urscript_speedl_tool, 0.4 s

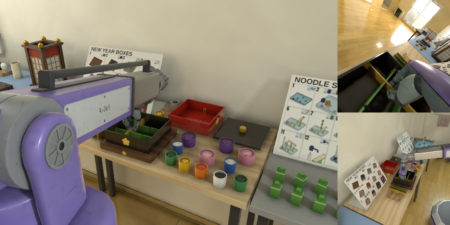R -149 565 978, 2 100 -6, -97 3 25, 2, tips 15 38 123, 20 56 121, 4 54 124, -13 50 119, -27 52 106. Base. Camera 619, 0 45 89, 100 0 0

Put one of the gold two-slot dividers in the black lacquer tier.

speedl(in_tool([0.000, 0.000, 0.000, 0.00, 0.00, 0.00]), a=5)
rq_move(211)
set_thumb([-0.001, -0.018, -0.001])
set_index([0.000, 0.017, 0.004])
set_middle([0.000, 0.021, 0.000])
set_ring([0.000, 0.022, 0.000])
set_little([-0.002, 0.023, 0.003])
set_base([0.000, 0.000, 0.000])
